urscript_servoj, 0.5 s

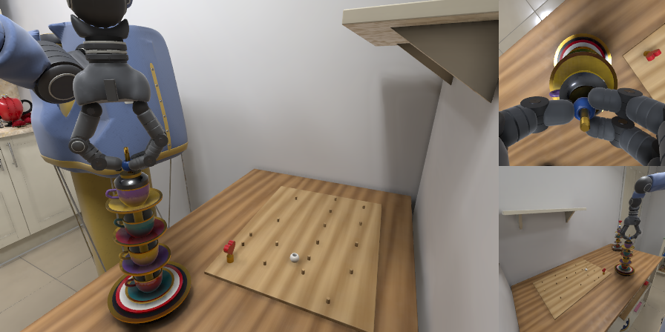R joints 147 58 -131 134 -78 26 105, 528 -354 309, 0 0 -100, 59 80 0, 10, tips 0 -18 159, 15 15 160, -15 13 160. Torso joints 663. Base. Camera 954 -622 475, -50 79 -35, 85 53 -1
servoj([2.5594, 1.0083, -2.2896, 2.3457, -1.3607, 0.4498, 1.8383])
rq_move(239)
set_thumb([0.000, -0.018, 0.159])
set_index([0.015, 0.015, 0.160])
set_middle([-0.015, 0.013, 0.160])
set_torso([0.663])
set_base([0.000, 0.000, 0.0000])

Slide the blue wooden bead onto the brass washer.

servoj([2.5615, 1.0070, -2.3013, 2.3499, -1.3498, 0.4407, 1.8426])
rq_move(237)
set_thumb([0.000, -0.020, 0.159])
set_index([0.015, 0.016, 0.160])
set_middle([-0.015, 0.014, 0.160])
set_base([0.000, 0.000, 0.0002])
